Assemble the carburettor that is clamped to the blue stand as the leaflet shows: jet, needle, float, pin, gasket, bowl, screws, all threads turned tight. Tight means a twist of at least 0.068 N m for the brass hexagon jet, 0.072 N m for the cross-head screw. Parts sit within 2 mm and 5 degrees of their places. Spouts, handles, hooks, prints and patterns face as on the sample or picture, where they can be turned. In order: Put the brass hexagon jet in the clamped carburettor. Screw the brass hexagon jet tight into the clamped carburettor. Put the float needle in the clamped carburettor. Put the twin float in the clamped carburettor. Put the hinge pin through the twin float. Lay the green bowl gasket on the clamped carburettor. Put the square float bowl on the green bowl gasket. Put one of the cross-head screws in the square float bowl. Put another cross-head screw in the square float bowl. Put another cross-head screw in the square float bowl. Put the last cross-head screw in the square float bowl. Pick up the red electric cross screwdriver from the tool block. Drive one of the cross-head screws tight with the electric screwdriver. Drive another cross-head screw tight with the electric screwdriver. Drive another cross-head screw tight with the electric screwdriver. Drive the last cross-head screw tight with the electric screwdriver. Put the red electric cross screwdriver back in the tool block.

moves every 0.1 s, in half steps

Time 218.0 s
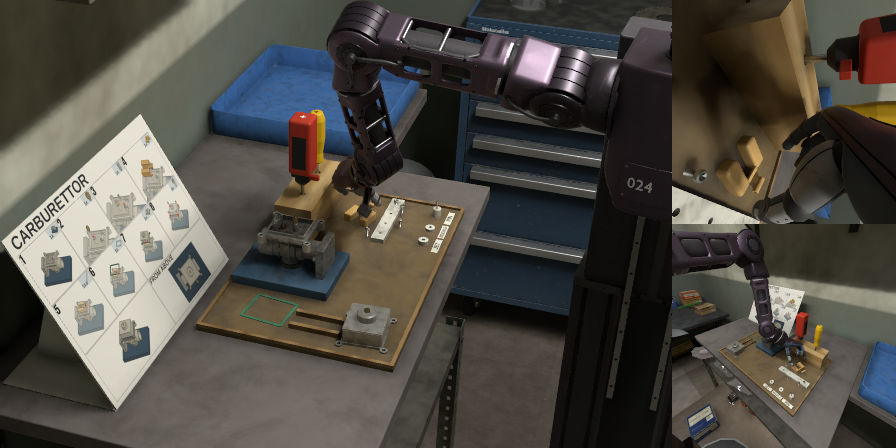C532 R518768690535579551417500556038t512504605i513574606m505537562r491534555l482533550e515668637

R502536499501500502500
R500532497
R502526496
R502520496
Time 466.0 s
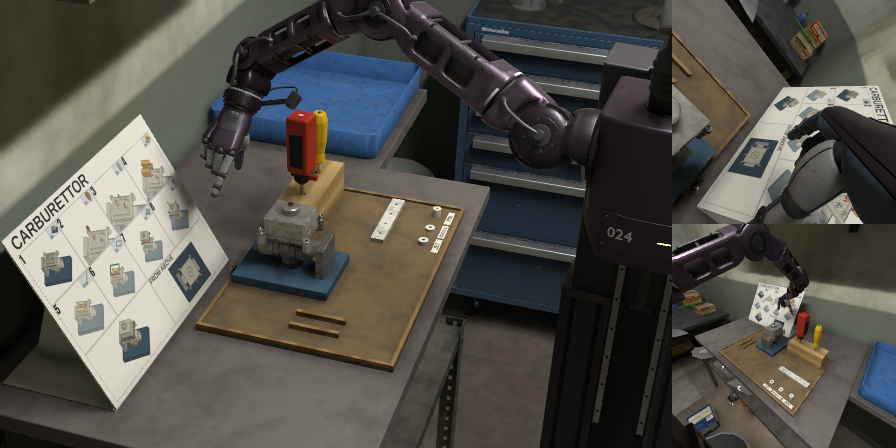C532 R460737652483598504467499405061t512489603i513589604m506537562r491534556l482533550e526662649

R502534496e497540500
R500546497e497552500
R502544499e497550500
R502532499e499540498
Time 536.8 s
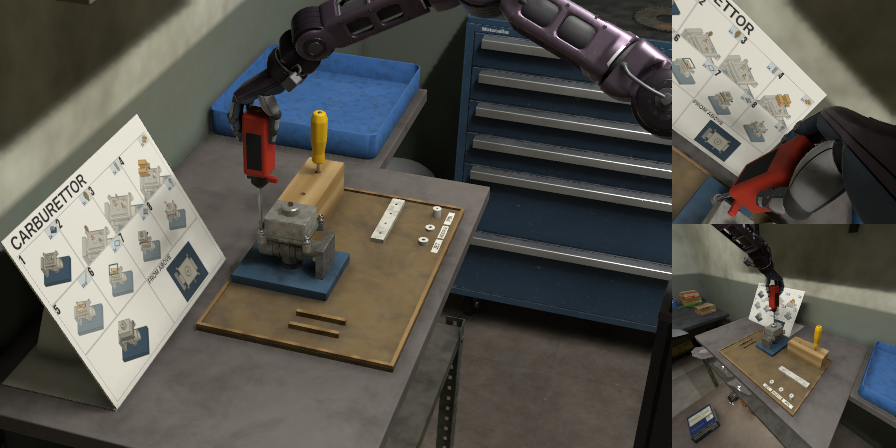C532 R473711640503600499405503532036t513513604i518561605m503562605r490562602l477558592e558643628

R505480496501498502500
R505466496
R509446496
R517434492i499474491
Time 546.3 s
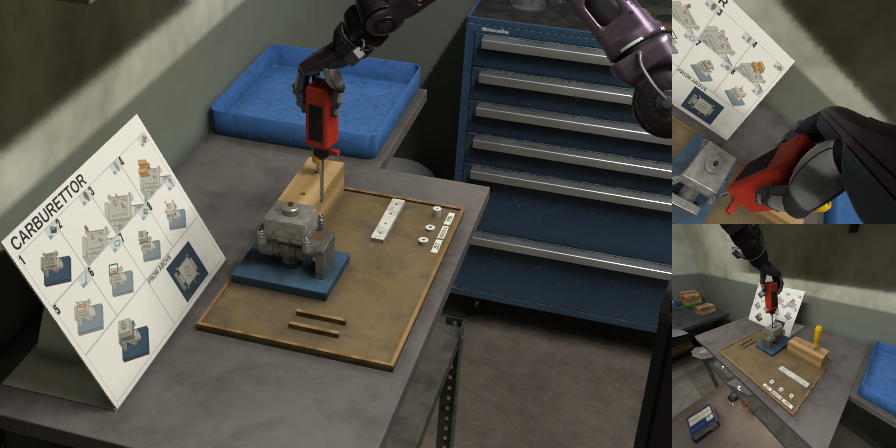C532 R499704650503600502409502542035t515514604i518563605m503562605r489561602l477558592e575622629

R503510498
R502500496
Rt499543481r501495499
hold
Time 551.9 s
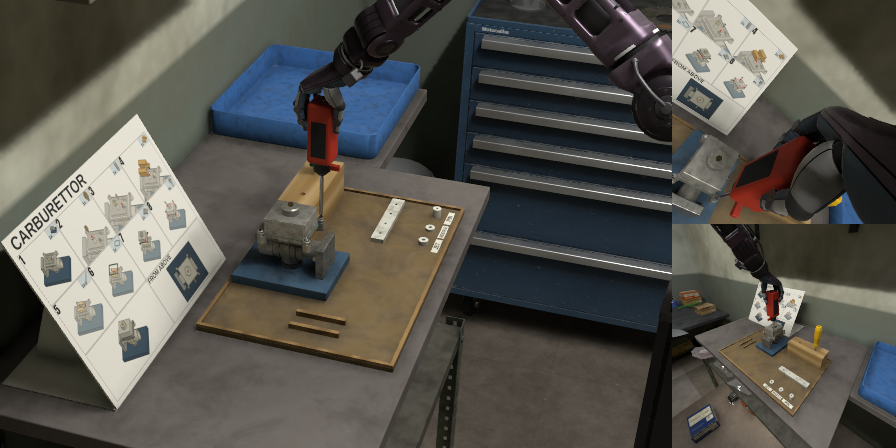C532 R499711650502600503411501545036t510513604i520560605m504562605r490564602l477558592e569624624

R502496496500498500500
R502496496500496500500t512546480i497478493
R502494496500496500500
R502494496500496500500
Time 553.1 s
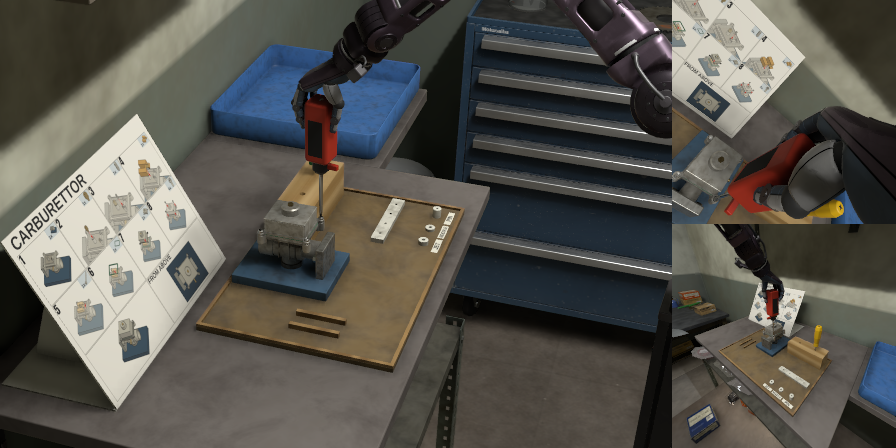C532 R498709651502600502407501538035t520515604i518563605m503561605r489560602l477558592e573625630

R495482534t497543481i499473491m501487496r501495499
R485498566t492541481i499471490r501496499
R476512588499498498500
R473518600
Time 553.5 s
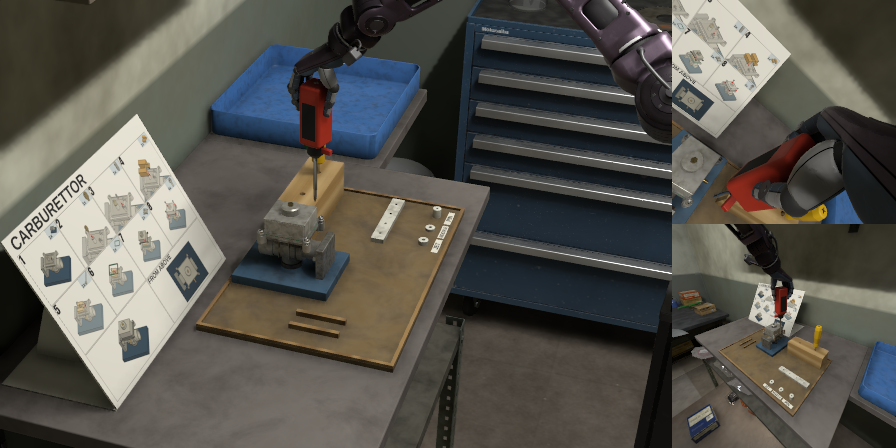C532 R496708662502600502407501537034t519516604i514564605m503562606r489559602l477558592e576635641

R474516599499498498500
R479512588502498499500t496541482m501486495
R483512570502498499500
R491516544t495542481
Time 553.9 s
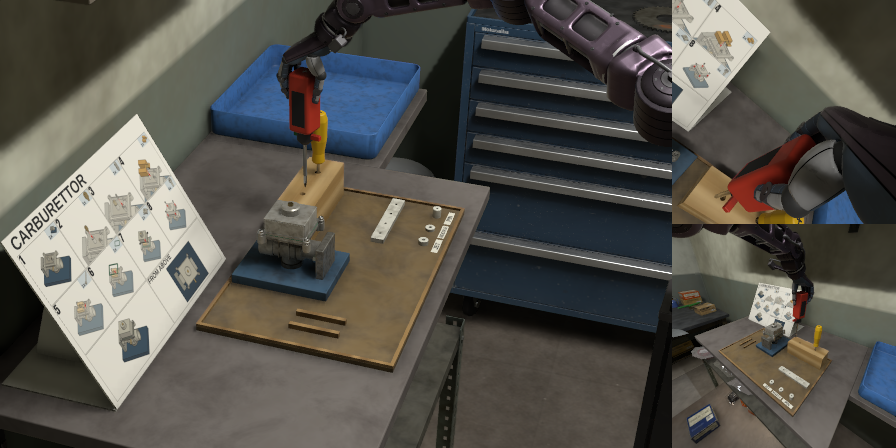C532 R491711679503600501407503536035t517516604i514564605m502562606r489560602l477558592e573654647

R494518519
R500510503
hold
hold
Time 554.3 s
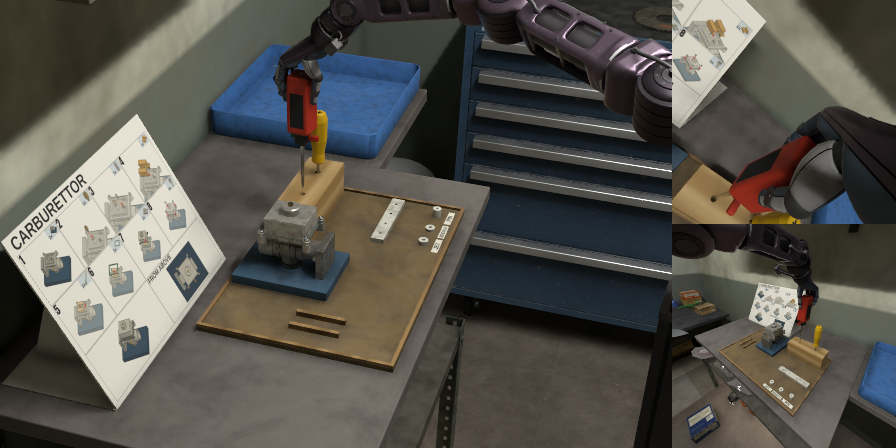C532 R490715684503600501407503536035t512515604i514563605m502562606r489562602l477558592e571659646

hold
hold
R505496494
hold
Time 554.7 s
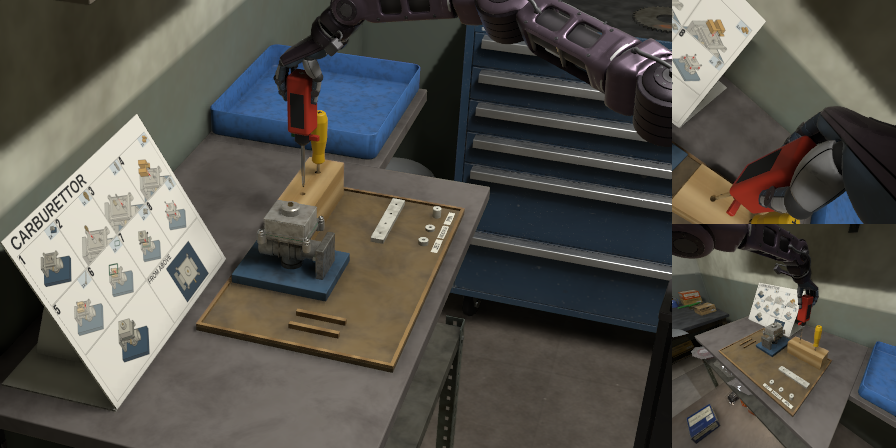C532 R490714684503600501407503536035t512515604i514563605m502562606r488562602l477558592e571659646

hold
R502496493500498500500
R502496493
hold
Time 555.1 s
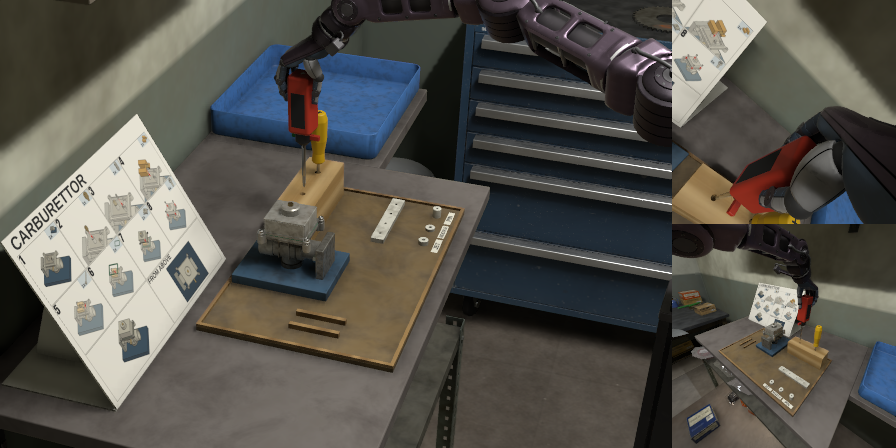C532 R490714683503600501406503535035t511515604i514563605m502562606r488562602l477558592e571659646

hold
R504500495503500500500
R504504492504500502500
R503508490504500502500t503543481i503473491r501494499
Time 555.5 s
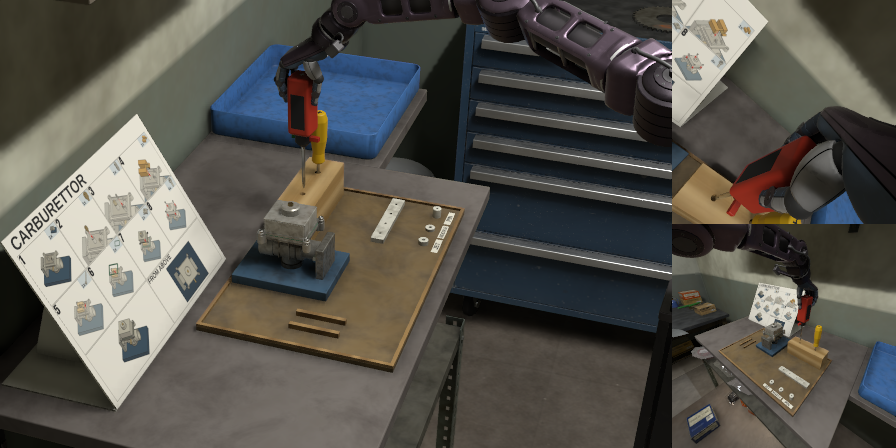C532 R490715683503600502406502535035t511515604i514563605m502562606r488562602l477558592e571659647

R502508489504500502500
R503506490
R504506492i501474492
R504506495
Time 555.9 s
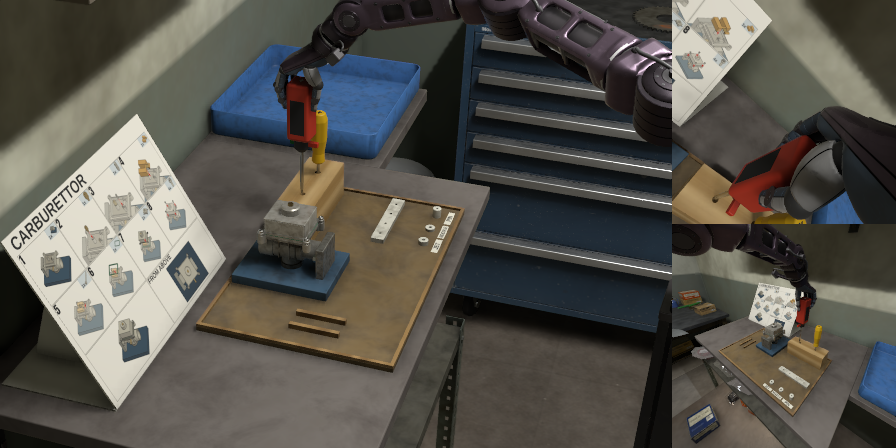C532 R490717682502600504406501535035t512515604i518562605m503563606r489563603l477558592e572658647

R504506495
R504506495t504543481i498476492r500493498
R504496495
hold
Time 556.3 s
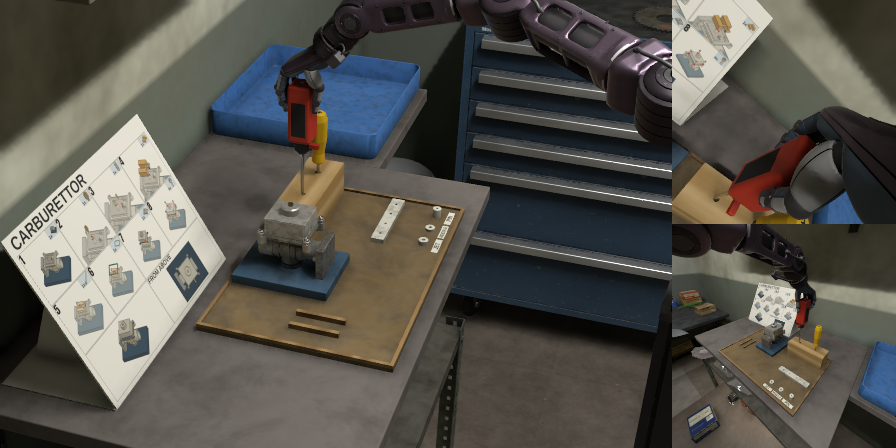C532 R490718682502600504406501535036t512514604i519562605m503563606r489563602l477558592e572659647

hold
hold
R504494495
Rt505543481r500494499
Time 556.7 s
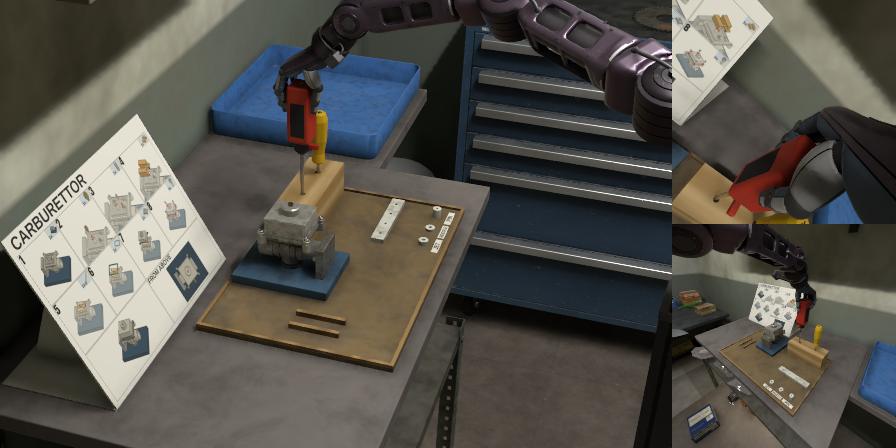C532 R490718682502600504406501535036t512514604i518562605m503563606r489563602l477558592e572659647

hold
R505496496
R506498498
R506500498
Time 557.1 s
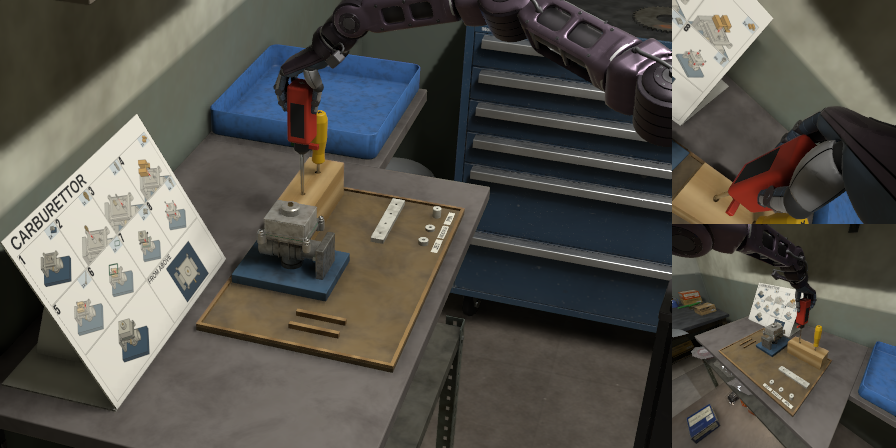C532 R490718682502600504406501535036t513514604i518562605m503563606r489563602l477558592e572659647

R505504496
R504504495t505543480m500485494
R504506495
R504506495
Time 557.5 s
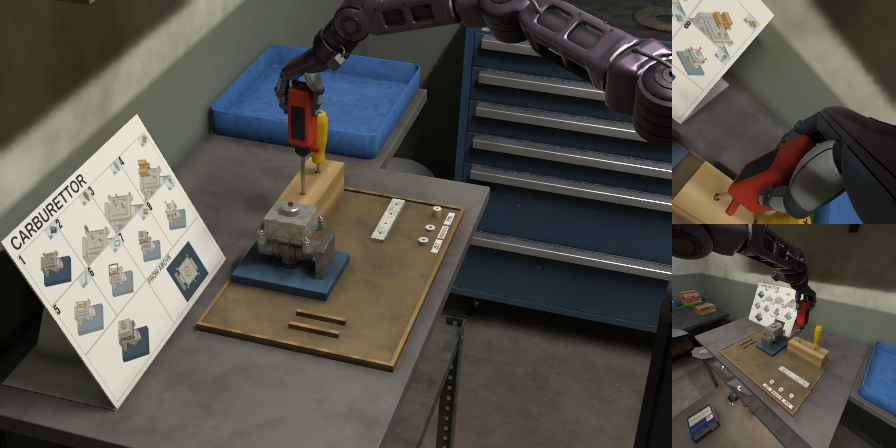C532 R490720682502600504406501535035t514514604i518562605m502562605r489562602l477558592e572660647

R504506495
R504504495
R504506495
R502496496
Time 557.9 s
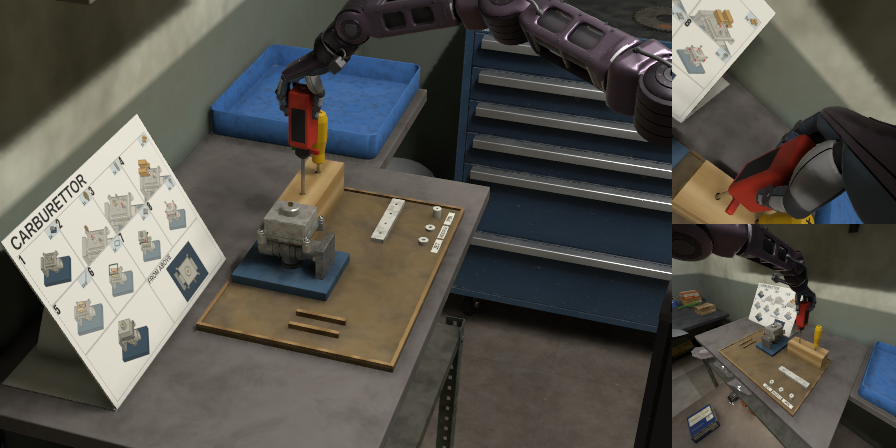C532 R491721682502600504406500535035t514514604i518563605m502562605r489562602l477558592e572660647

hold
hold
hold
hold
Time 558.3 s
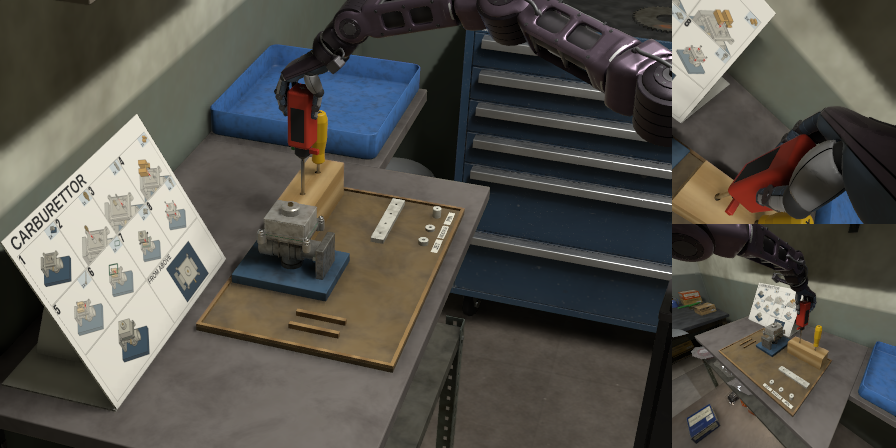C532 R490721683502600504406501535035t514514604i518563605m502562605r489562602l477558592e572660647

hold
hold
hold
R501500494
R501504494
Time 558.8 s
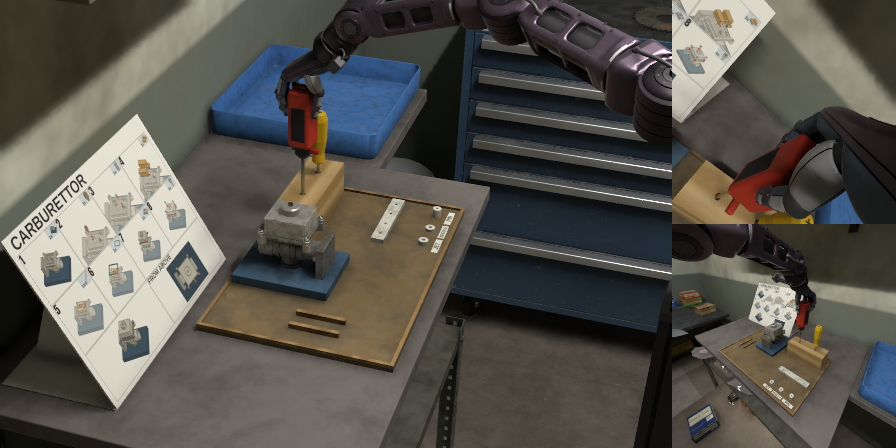C532 R490721683502600504406501535035t514514604i518563605m502562605r489562602l477558592e572660647

R501508494
R501514494
R501518494
R499512496
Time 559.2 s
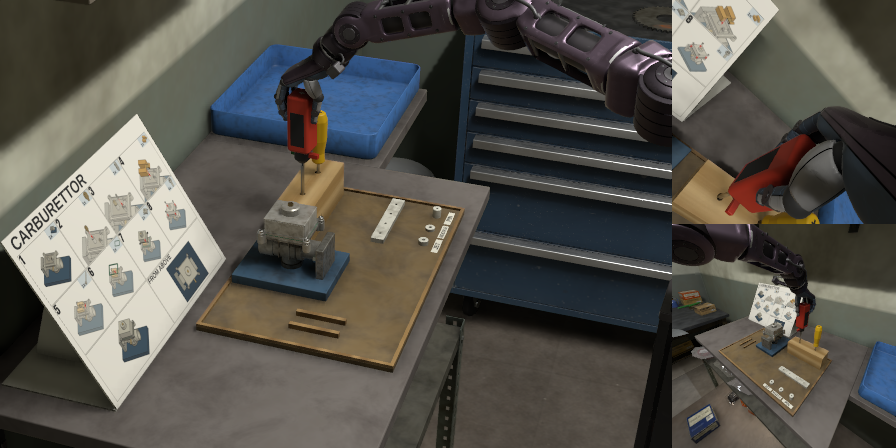C532 R490723682502600504406501535035t514514604i518563605m502562605r489562602l477558592e571662647

R504506495
R505506494
R506508495
R502508496
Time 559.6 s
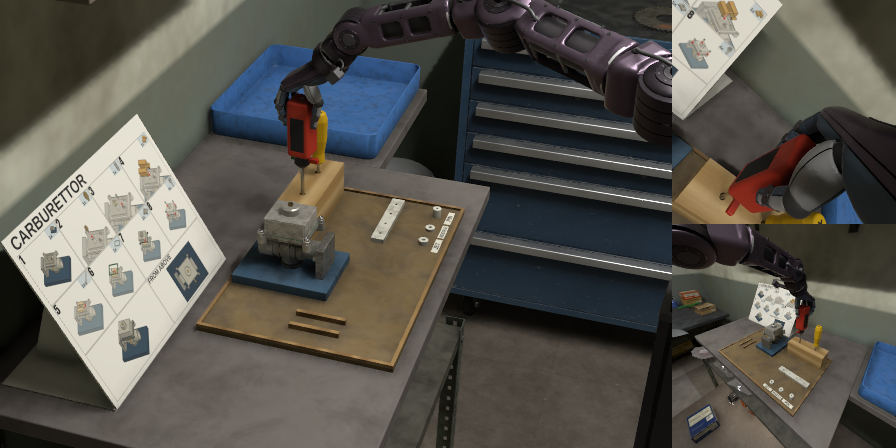C532 R490726682502600504406501535035t514514604i518563605m502562605r489562602l477558592e571664647

R502508496
R502508496
R504508495
R504508495
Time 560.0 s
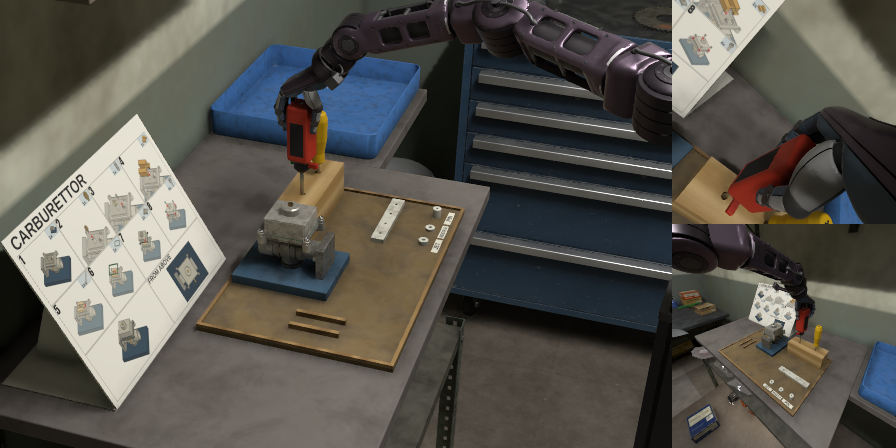C532 R490728683502600504406501535035t514514604i518563605m502562605r489562602l477558592e571665647

R504508495
R504508495
R504508495
R504508495
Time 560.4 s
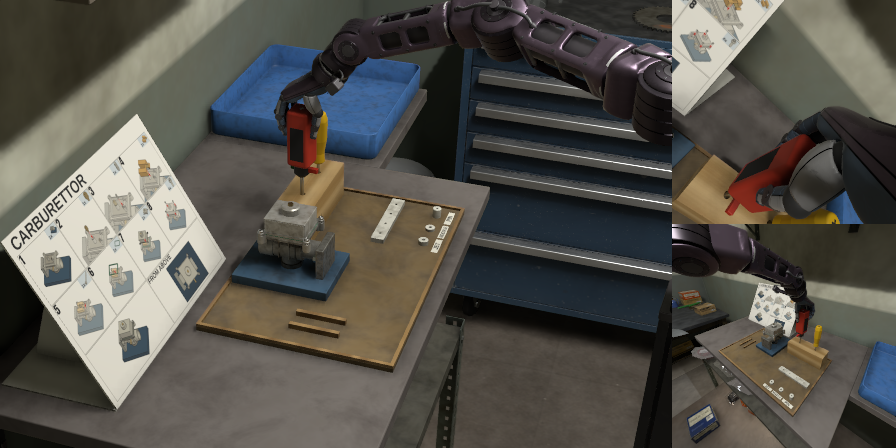C532 R490730683502600504406501535035t514514604i518563605m502562605r489562602l477558592e570667647

R504508495
R504508495
R502508496
R502508496
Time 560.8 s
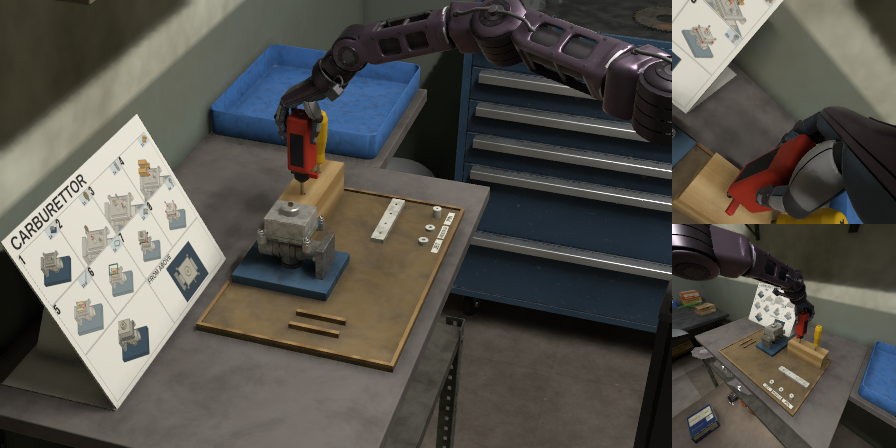C532 R490733683502600504406501535035t514514604i518563605m502562605r489562602l477558592e570669646

R504506495
hold
hold
hold
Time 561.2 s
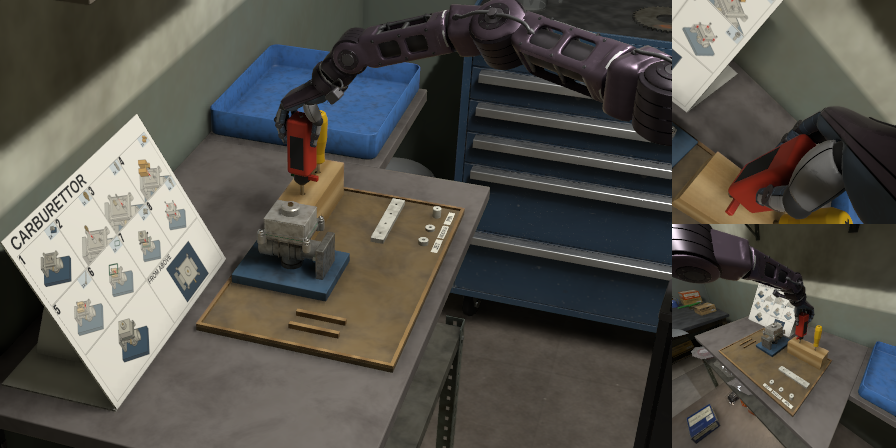C532 R490734683502600504406501535035t514514604i518563605m502562605r489562602l477558592e570670646

hold
Rt503543482m501486495r499496500
R502498496t500522495i500488498m501493498r500498500
Rt500499500i500501500m500501500r501500500
Rt500498500i500502500m500502500r501503500l500503500
Rt500496499i500504500m499504500r500505500l500505500
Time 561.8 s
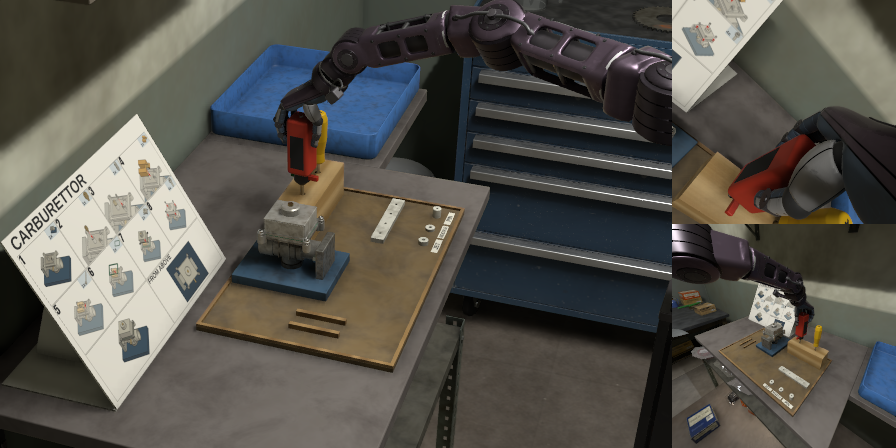C532 R490734683502600504406501535040t515511605i518565606m502564605r489563602l477559592e569670646

Rt500489499i500511500m500511500r500512500l500515500
R504498495t499485499i500517499m500516500r500514500l500518499
Rt499491500i500510500m501510500r501510500
Rt498498501i500503500
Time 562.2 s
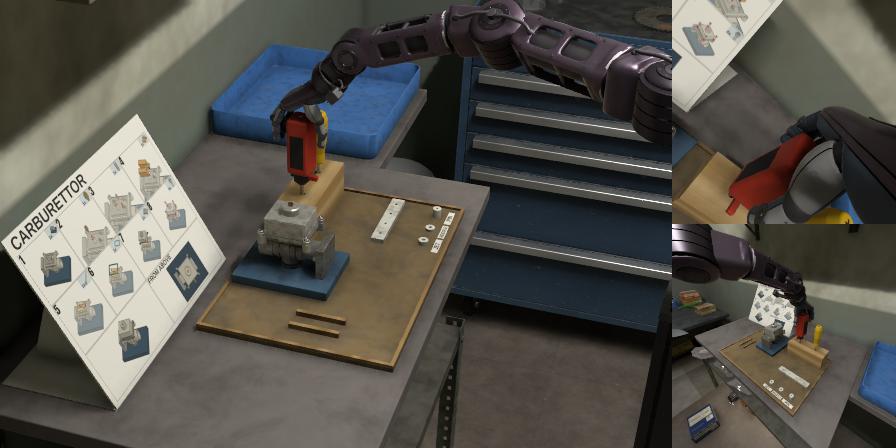C532 R490734682502600504406501535067t514499604i518579605m503578605r489577603l477578591e569670646

Rm501499500
Rt499502500
Rt500502500i500499500
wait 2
R504480495
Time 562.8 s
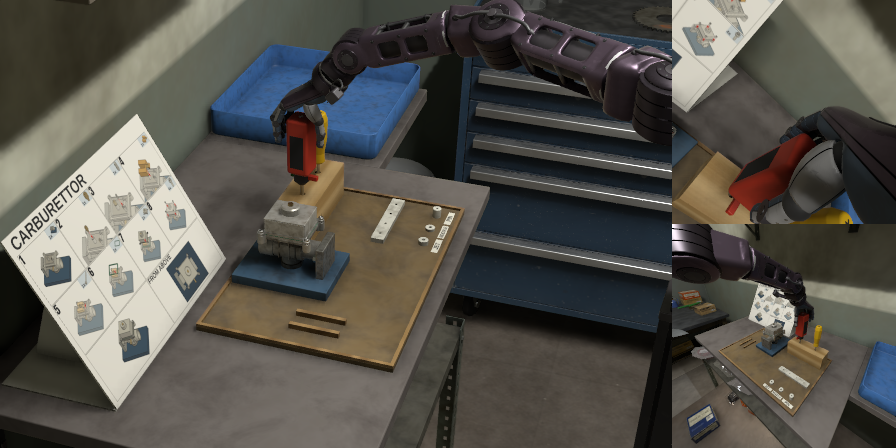C532 R490734682502600504406501535062t513502605i518577606m503577606r490577603l477578591e569670646

R502460496
R502436496
R504424495t500496500i500504500m500504500r500504500l500503499
R510420493
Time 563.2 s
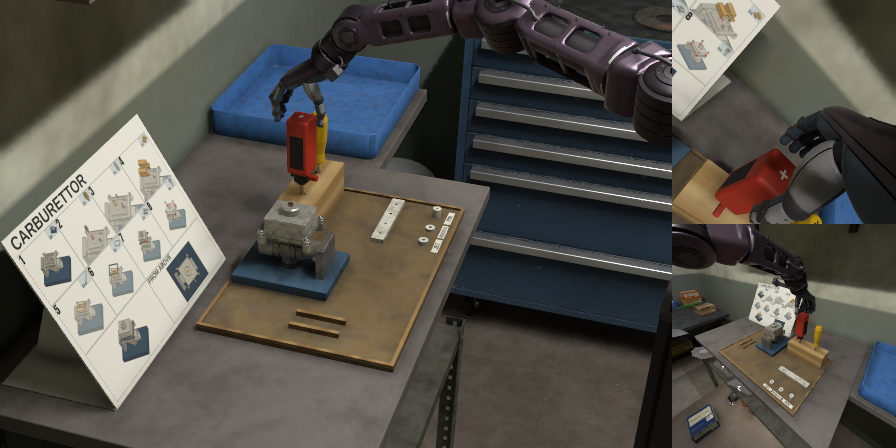C532 R490722682502600504406501535066t513500605i518579606m503578606r490579603l477579590e571664647

R520424490l500503499
R540442483e540430513
R558458477
R559474476
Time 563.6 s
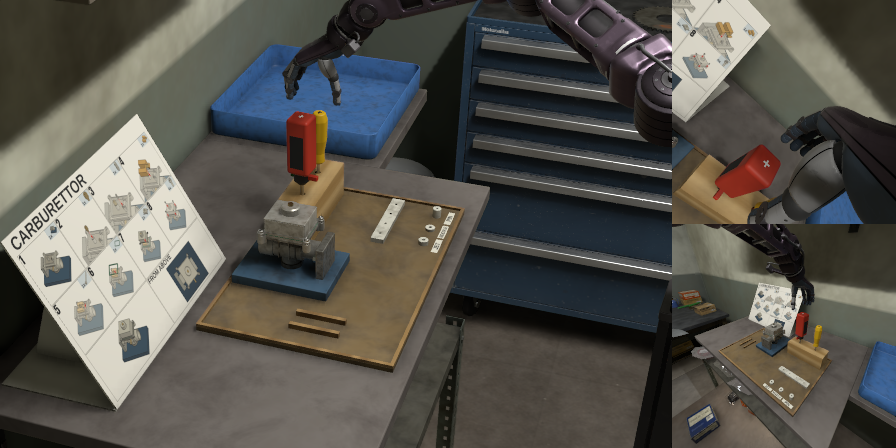C532 R498712680502600504406501535070t513498605i518581606m503580606r490581603l477581589e579650649

R546482481
R523492488
hold
hold
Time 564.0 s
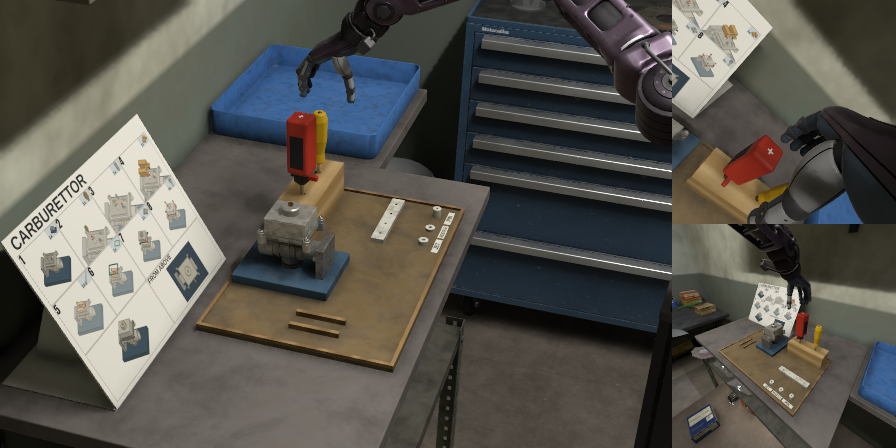C532 R502710678502600504406501535070t513498605i518581606m503580606r490581603l477581589e584644650

hold
hold
hold
hold
R502498499
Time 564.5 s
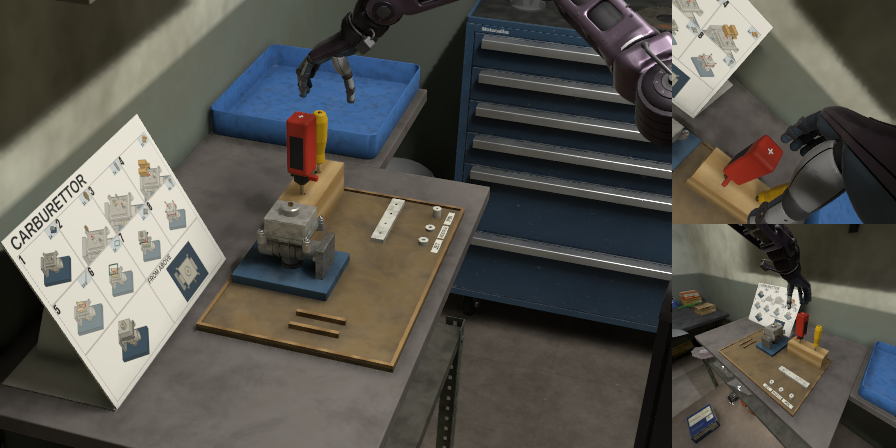C532 R502710678502600504406501535070t513498605i518581606m503580606r490581603l477581589e584644650

hold
hold
hold
hold
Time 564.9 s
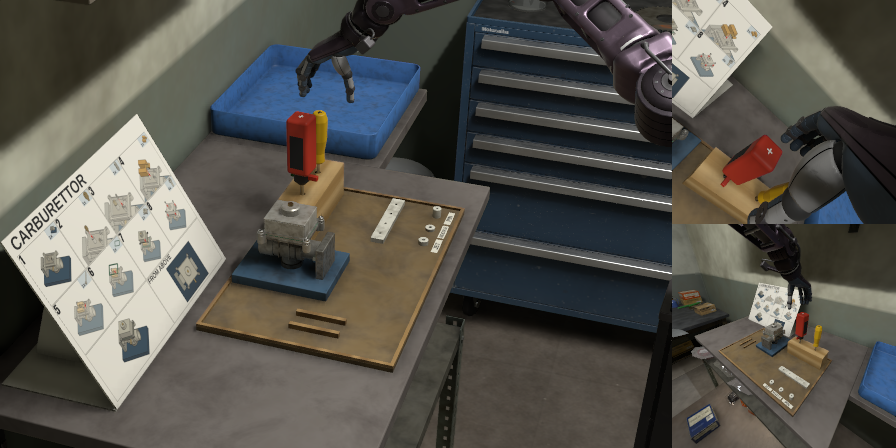C532 R502710679502600504406501535070t513498605i518581606m503580606r490581603l477581589e584644650

hold
hold
hold
hold
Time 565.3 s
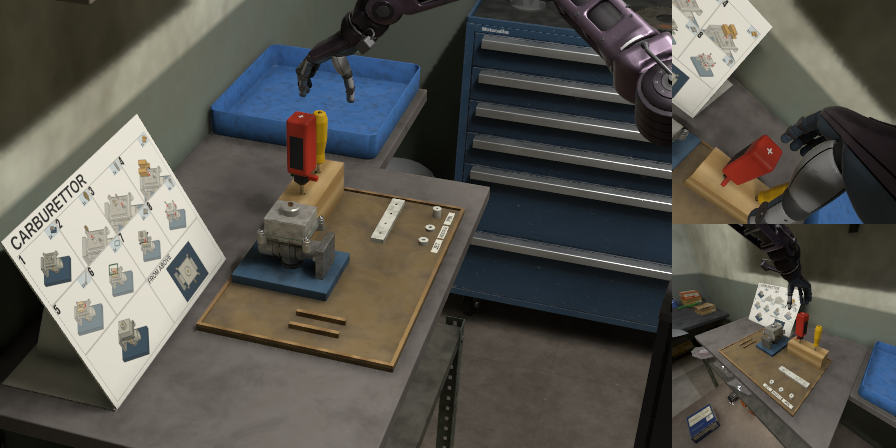C532 R502710679502600504406501535070t513498605i518581606m503580606r490581603l477581589e584644650

hold
hold
hold
hold
